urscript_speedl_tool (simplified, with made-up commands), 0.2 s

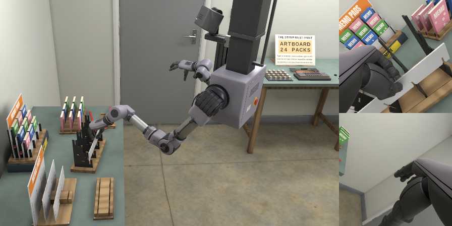R 112 894 2084, -35 80 48, -83 -51 25, 96, tips 15 -12 123, 26 105 124, 5 106 125, -16 106 122, -40 102 103. L -343 1070 1557, -14 99 0, 98 14 -14, 0, tips 15 -40 124, 21 -55 125, 5 -54 125, -11 -53 122, -29 -51 110. Base. Camera 1189, 3 50 87, 100 -6 0

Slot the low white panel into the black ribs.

right: speedl(in_tool([0.000, 0.000, 0.000, 0.00, 0.00, 0.00]), a=5)
right: rq_move(0)
right: set_thumb([0.000, 0.000, 0.000])
right: set_index([0.000, 0.000, 0.000])
right: set_middle([0.000, 0.000, 0.000])
right: set_ring([0.000, 0.000, 0.000])
right: set_little([0.000, 0.000, 0.000])
left: speedl(in_tool([0.002, 0.004, 0.033, 0.00, 0.00, 0.00]), a=5)
left: rq_move(255)
left: set_thumb([0.000, 0.000, 0.000])
left: set_index([0.000, 0.000, 0.000])
left: set_middle([0.000, 0.000, 0.000])
left: set_ring([0.000, 0.000, 0.000])
left: set_little([0.000, 0.000, 0.000])
set_base([0.000, 0.000, 0.00])
